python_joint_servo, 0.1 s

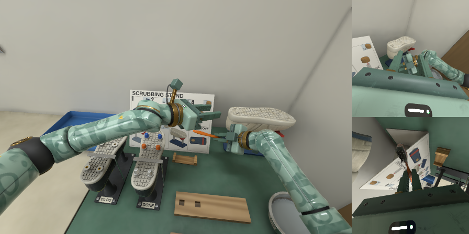R joints 36 20 -25 82 78 -63 115, 609 -106 945, 52 66 -54, -79 14 -59, 9. L joints 66 31 -68 109 51 -31 39, 530 -51 1142, 51 -84 -20, -84 -53 10, 40. Torso joints 380. Base. Head 8 39. Camera 137 12 1428, 77 11 -63, 14 -99 0
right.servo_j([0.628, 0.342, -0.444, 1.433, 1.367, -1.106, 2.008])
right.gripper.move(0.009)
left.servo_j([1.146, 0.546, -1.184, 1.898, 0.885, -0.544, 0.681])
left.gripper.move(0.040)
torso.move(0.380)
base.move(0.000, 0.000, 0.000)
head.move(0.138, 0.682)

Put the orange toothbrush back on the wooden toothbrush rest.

right.servo_j([0.686, 0.290, -0.532, 1.353, 1.294, -1.212, 2.172])
right.gripper.move(0.000)
left.servo_j([1.146, 0.546, -1.185, 1.897, 0.885, -0.543, 0.680])
